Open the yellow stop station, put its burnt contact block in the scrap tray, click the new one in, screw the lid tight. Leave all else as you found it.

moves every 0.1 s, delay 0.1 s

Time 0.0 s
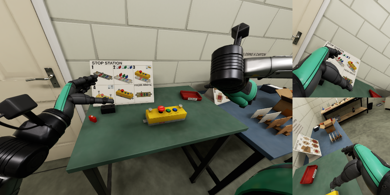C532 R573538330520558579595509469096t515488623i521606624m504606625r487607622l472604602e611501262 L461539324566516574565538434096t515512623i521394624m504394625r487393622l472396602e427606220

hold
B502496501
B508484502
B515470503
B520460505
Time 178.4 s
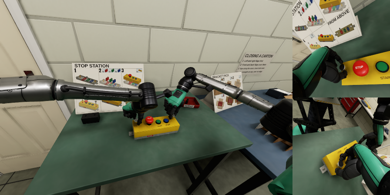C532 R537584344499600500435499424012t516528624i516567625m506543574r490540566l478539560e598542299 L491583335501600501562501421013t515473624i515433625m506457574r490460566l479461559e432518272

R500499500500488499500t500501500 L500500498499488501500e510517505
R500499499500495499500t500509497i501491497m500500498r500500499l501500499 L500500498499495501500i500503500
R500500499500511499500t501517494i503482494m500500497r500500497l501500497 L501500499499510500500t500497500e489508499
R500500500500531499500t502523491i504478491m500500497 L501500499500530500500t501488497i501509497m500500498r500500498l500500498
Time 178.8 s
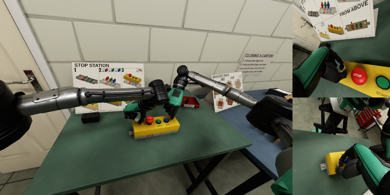C532 R537584344499600500454500411008t516530624i516564625m506543574r490540566l478539560e594542302 L491583334500600501579501439012t515473624i515436625m506457574r490460566l479461559e438526275

R500499500500545500500i503479492m500500497r500500497 L500500499500545500500t502480495i503518494m500500497r500500497l500500497
R500499500500551500500t503522492i502478492m500500497r500500497l501501497 L500499498500551500500t502478492i504522491m500500497
R501499500501554500500m500500497 L500499499500553499500m500500497r500500497l501499497e456503484
R501499500501555500500m500500497r500500497 L500499499500554499500t501479493i503522492m500500497r500500497
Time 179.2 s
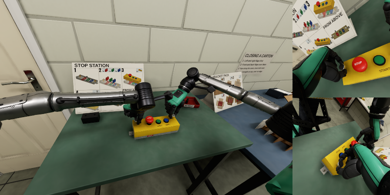C532 R537584344501600499413500450006t515532624i516563625m506544570r490540562l479539556e604542293 L491583334499600500533500406006t516468624i516437625m506457571r490460564l479461557e423528272

R501499501501553501500m500500497r500500497l500500498 L500499499500553499500m500500497l501499498
R501499501501551501500 L500499499500551499500m500500497r500500497l500500498
R501499501501550501500m500500497r500501497l500500498 L500499500500549499500e485513492
R501499501501548501500 L500499501500547499500i503523491m500500497r500499497l500500498
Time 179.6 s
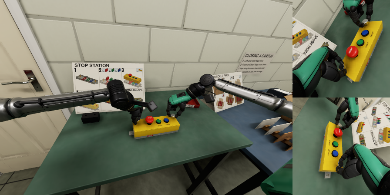C532 R537584344501600500403501525006t515532624i515563625m506544567r490540559l479540553e615538278 L491583334499600500457500410006t515467624i516437625m506457568r490460561l479460554e409532265

R501500501501546500500 L500499501500545499500
R501500501500546500500m500501498r500501499l500501499 L500499501500546499500i504522491m500500497r500499498l500499498
R501500501500547500500 L500499501499547499500e521515512
R501500501500549500500 L500499502499549499500
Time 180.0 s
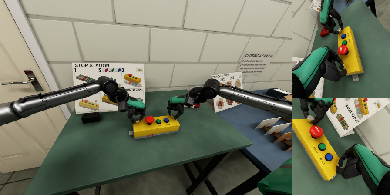C532 R537584344500600499441501581006t516532624i515563625m506544564r490541557l479540552e618536272 L491583334499600501410499457006t516468624i515438625m507457565r490459558l479460552e410540266

R501500501501552500500r499501499l500501499 L501498502500552500500m500499499r500499499l500499499
R501500501501551500500e479507536 L501498501500551500500e553496519
R501499501500547500500t502519493i503482493 L501499501499546500500t499482494i503519493e557485516
R501499501500526499500t501508498i501492498 Lt499492498i501508498
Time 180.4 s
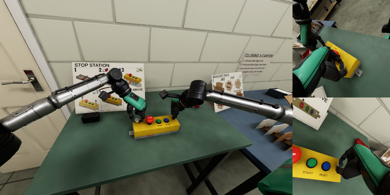C532 R537584344499600500511500599007t516532624i515563625m506545563r490542556l478542551e613539283 L491583334499600501404499529007t517468624i515438625m507456563r490458557l478458551e427542273

R501500501500500499500t501500500i500501500r501499501l500499501 L501498500500500500500t499500500i500499500m500501501r500501501l500501501
R501500500499477499500t501500500i500502500 L501499500500477500500t499501500i500499500
R501500500499461500500t500500499i500503500 L501499500500461500500t499501500i500498500e454499487
R500500500500453500500t499499499i500503500 L500499500500454500500t500501500i500498500
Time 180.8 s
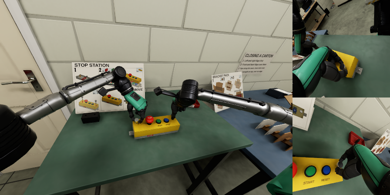C532 R537584344500600500520500598010t517529625i515564625m506545563r490541557l478541552e611539285 L491583334500600501407499536009t517470624i515436625m507456564r490459557l478459551e429540274

R500500500500451501500t499498499i500504500 L500499499500452499500t500503500i500496500
R501500500500451501500t499498500i500502500 L501500498500452499500i500497500e465482482
R500498500500452502500t500497500i500501500m500499503r500500502l501500502 L500500498500454499500t500503499i500499500
R500498501501458502500t500498501i500501501m500499507r500498503l501499504 L500500499500459499500i500499500m500500504r500500502l501501502
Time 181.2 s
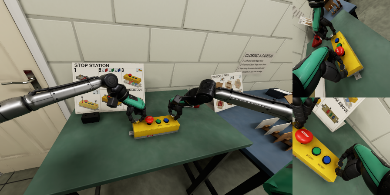C532 R537584344502600499452501588014t516527624i515567625m506545563r491541557l478541552e618537273 L491583334499600500405499468014t517473624i515433625m507457564r490459557l478459552e412535267

R500498501501465502500m500498507r499499506l500499503 L500500500500465499500t499501500m500500506r500502503l501501504e496471493
R499499501500477502500m500500506r499500504l501498503 L500500500500477499500m500500506r500501506l501501503
R499499501500490501500m500500505r500500503l501498503 Lm500500502r500500504l501502503
Rt499500500m500501503r500500502l501499503 Lt499500500m500500502r500500503l500501504
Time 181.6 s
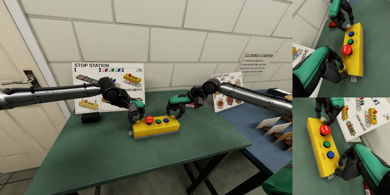C532 R537584344500600500416500554016t516525624i515569626m506543570r490540562l478540555e617537273 L491583334500600501432501427016t516475624i515432625m507457569r490461561l479460555e408525264

Rm500500502r500500502 Lm500500502r500500502
Rm500500501r500500502 Lm500500504r500500502l500499503
Rl500500501 Lm500500502
R501499499r500500501 Lm500500502r500499502
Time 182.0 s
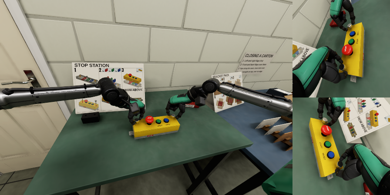C532 R537584344500600500415500552016t515525624i515569626m506543573r490540565l479538558e617537274 L491583334500600501433501426016t515475624i515432625m507457572r490460565l479461559e408524264

Rl500501501 L500499499
R500499499
Lm499499501
hold
hold
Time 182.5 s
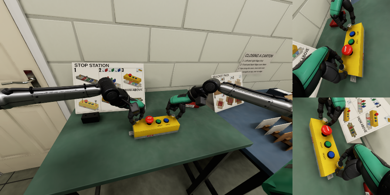C532 R537584344500600500415500552016t515525624i515569626m506543574r490540566l479539559e618537273 L491583334500600501433501426016t515475624i515431625m506457574r490460566l479461560e408524264

R499500499500494500500 L499500500500494500500
R499500499500486500500 L498500501500486500500
R500500499500474500500 L499500501500474501500
R500500500500464500500 L500500500499463501500
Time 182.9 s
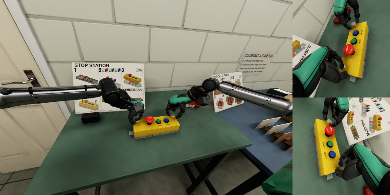C532 R537584344500600500408500539016t515525624i515569626m506543574r490540566l479539559e617537274 L490583334500600500444501417016t515475624i515431625m506456574r490460566l479461560e409523264

R500500500500459500500 L501500500500458500500e522479506
R499500500500457500500 L500500500501457501500
R499499500500457500500e478505531 L500499500500457501500
R500500500500459500500t500503500i499496500 L500499500500458501500t500498500i500502500
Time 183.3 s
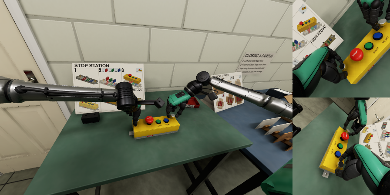C532 R536584344500600500402500480016t515525624i515569626m506543574r490540566l479539559e611540284 L490583334500600500502500400016t515475624i515431625m506456574r490460566l479461560e417515266

R500499501500464500500t500505499i500494499 L500499500500464501500t500497500
R500500500500471500500t501514497i501486496m500500498r500501498l500500498 L500500500500472501500t500489498i501511498m500500498r500500498l500500498e528498508
R500500500500483499500t500504500i500495500m500500501r500500501l500499500 L500500500500483501500t500497500i500504500m501500500r499500500l500501500
R500500500500493499500t500504499i500495499m500500501 L500499499500493501500t500502500i500503500m500500501
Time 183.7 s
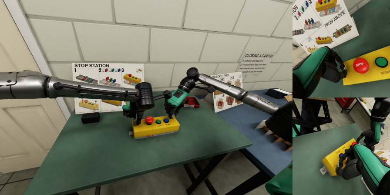C532 R536584344499600500423499436008t515530624i515563625m507543573r490540565l479539559e602542295 L490583334500600500548500412010t515471624i516437625m506456573r490460565l479461559e429513270

R499499500500500499500t501515496i503484495m500500499r500500499l500500499 L500499499500500500500t501496499i500502499m500500501r500500501l500500501
R499500499500505499500t502526489i505473487m500500497r500500497l501500497 L500500500500505500500t502483495i502515495m500500498r500500498l500499498
R500500499500514500500t503530487i506471486 L500500500500513500500t503471490i504526489m500500497r500500497l501500497
R501500500500522500500t503531487i505471486m500500497r500500497l501501497 L500499500500521500500t503470488i505528488m500500497l501499497
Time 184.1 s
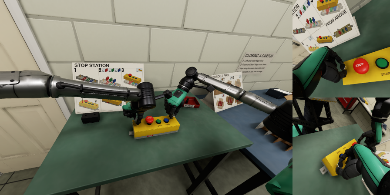C532 R536584344500600500421500438006t515530624i517561625m507543572r490540564l479539557e602542296 L490583334500600500546501411008t515470624i516438624m506456573r490460565l478461558e430513270

R501499499500526500500t504531487m500500497r500500497 L500499499500526500500t503470488m500500497r500500497l501499497
R500499500500527500500m500500497l501501498 L500500500500528500500i502527487m500500497r500500497e477501492
R500499500500528500500t507531487m500500497r500500497l500500498 L500500500500528499500m500500497l500500498
R500500500500529501500 L500499500500528499500t504471488m500500497r500500497l500500498
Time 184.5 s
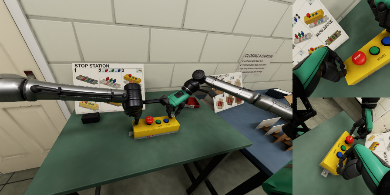C532 R536585344500600500404500472006t512531624i516561625m507543568r491540561l479540554e608541289 L490584335499600501510501400006t515469624i516439625m506456569r490460561l479460555e422515268

R500500500501529501500m500500497r500501497l500500498 L500499500500528500500
R500499500501528500500 L500500500500528500500m500500497r500499497l500499498
R500499500500528500500t508531487i505472487m500500497l500501498 L500499500500528499500e484508494
R500500500500528500500t509531487m500501498r499501499 L500499500500528499500m500500497r500499498l500499498
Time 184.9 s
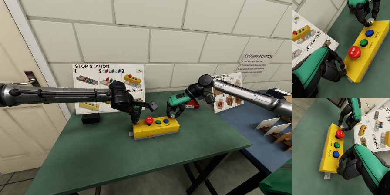C532 R536585344500600500401500514006t511531624i516561625m507543565r491541558l479540552e614539281 L490584335499600501469500405006t515468624i517438625m506456566r490459558l478459553e413518265

R500499500500528500500 L500499500500528500500
R500499501500527500500t512531487m500501499r499501499l500501499 L500499500500527500500
R501499500501517501500 L500499500500517499500m500499499r500499499
R501499500
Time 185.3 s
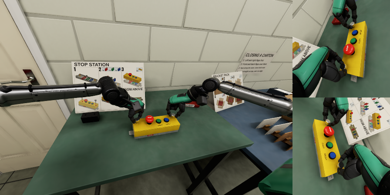C532 R536583343500600500414500550006t509531623i517560625m507544563r490541557l478541551e617537274 L490582335500600501435500424006t516468624i516438625m506456564r490459557l478459551e409522263

R501499500500501500500t514531486m500501499r500502499 L500499500500501500500
hold
hold
Rt512524491i502479491 L500499499500499500500t501478492i503521491r500499500
R501500500500499500500t504508498i500492498r500499500 L500499499500498500500t501492498i501508498
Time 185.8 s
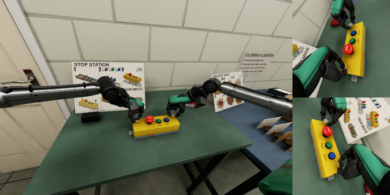C532 R536583343499600500414499552006t510532623i517560625m507545562r490543556l478542551e618536273 L490582335500600501433501426007t517469624i516438625m506455563r490458556l478459551e408524263

R501500500500498500500t500499500i500501500 L500499499500498500500t500501500i500499500r500501500
R501500501500497499500t500499500 L500499499500497500500t500501500i500499500r500501500
R501500501500491499500t500498500i500501500 L501500499500491500500t500502500i500499500e503490499
R502500501500483500500t500498500i500501500 L501500499500483501500t500502500i500499500
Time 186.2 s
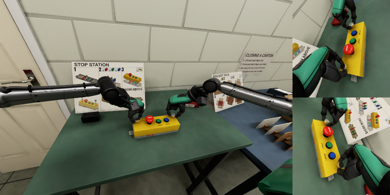C532 R536583343500600500413500549010t509530623i517563625m507545562r490542556l478542550e618537274 L490582335500600501436501423010t516470624i516436625m506455563r490458556l478459551e408523263

R502500501500470500500t501495500i500504500m500499502r500500502l500499501 L501500498499470501500t500503500i500498500e508497504
R501501500499459500500t502500501i499501500m500499505r500500503l500499503 L501501499499459500500t499500500i499499500m500501505r500501504l500502504e511509509
R499500500500457500500r500500503e484506528 L501500501500457500500t500494499i500506499m500501511r500501509l501502508
R499499500500461500500t505501501i498501500m499499510r500498507l501498507 L500500501501462501500t501482495i502517495m500501507r500501506l501501505
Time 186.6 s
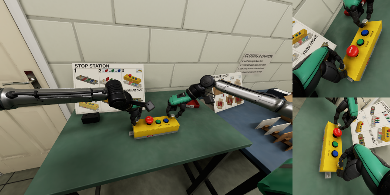C532 R537584344500600500401500510014t510526624i517566625m507544564r490542557l478541552e614539280 L490583335500600500472500404013t516472624i516434625m506456564r490459557l478459552e411522266

R500498500500474500500t504505500i499496500r500498508l501499507 L500499500501474501500t502476492i504523491m500499500r499499500l501499500
R500500499500488500500t503505500 L500499499500487501500t503469488i504527488m500500497r500500497l501500498
R499499499500498500500t501505500i500495500l500500502 L500499499500497501500t505470488m500500497r500500497l500500498
R499500499499503500500t501508498i501492498r500501500 L500499500500503500500m500500497r500500497l500500498
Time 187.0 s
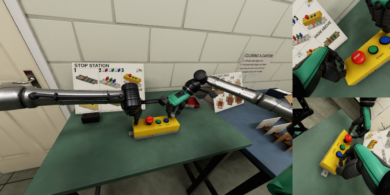C532 R537584344499600500404500471009t515530625i515564626m506543574r490540566l479539559e609540288 L490583334500600500512500401007t514469624i518439624m507456569r490459561l479460555e418521268

R500500499500511500500t502520493i503482493m500500497r500500497l500500497 L500499500500511500500i502527487
R500500499500519500500t504530487i505473487l501500497 L500499500500520500500m500500497r500499497l500499498
R500499499500525500500t505530487i505473487r500500497 L500499500500525500500m500500497l500499498
R500499499500527500500t507531487i505473487m500500497r500500497l501501498 L500499500500527500500e485504493
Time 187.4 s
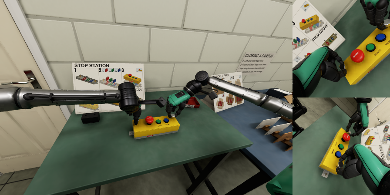C532 R536584344500600500401500485006t513531624i516562625m506544572r490540564l479539557e611539285 L490583334500600500496500400006t515469624i516438624m507456566r490459558l479460553e415522267

R500499500500528500500m500500497r500500497l501501498 L500499500500528499500i505526488m500499498r499499498l500499498
R500499501500529500500t510531487m500500497r500500497l500500498 L500499500500528499500
R500499500500529500500t512531486i505474488m500500497r500500497l500500498 L500499500500528499500
R500499500501528500500 L500498500501528500500
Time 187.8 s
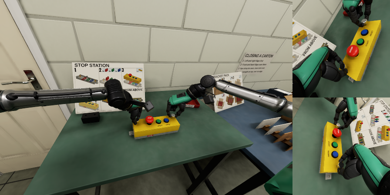C532 R536584343500600499404500526006t508532624i516560624m506544569r490540561l479540555e616538277 L490583335500600500457500410006t519468624i515438624m507455563r490458556l478458551e410525264

R500498500501520500500t515531487m500500497r500501497l500501498 L501498500501521500500
R501498500 Lt497472488i505527488r500499500
Rt517531487i504475489m500500497l500501498
R501498500500501500500
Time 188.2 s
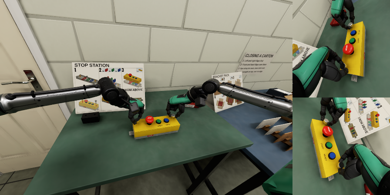C532 R536584343500600500414500552005t506532623i516560624m506544566r490541558l479541553e618537273 L490583335500600501433500425006t521468624i515438624m507455563r490458556l478458551e408529264

Rt518532486m500501498r499501499l500501499 Lt495472487
hold
Rt518530487
Rr500502499
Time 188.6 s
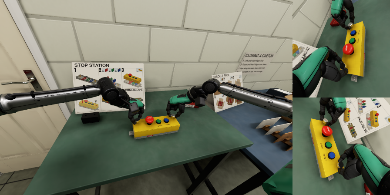C532 R536584343500600500415500552005t508532623i519560625m506545563r490542557l478542551e618537273 L490583335500600501433500425006t521468624i516438625m507455563r490457556l478458551e407529264

hold
R500498498t519530487i502476489 L501498500t494472488i505528487
hold
hold
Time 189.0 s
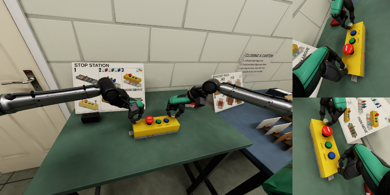C532 R536584343500600500415500552006t509532623i516561625m506545563r490543556l478542551e618537273 L490583335500600501433500425007t520468624i516438624m507455563r490457556l478458551e407529264

Rt518530486i504478490
hold
Rt512520493i502485495 Lt495481493i503519493
Rt493502500i500496499 L500499500500499500500t499495499i501505499
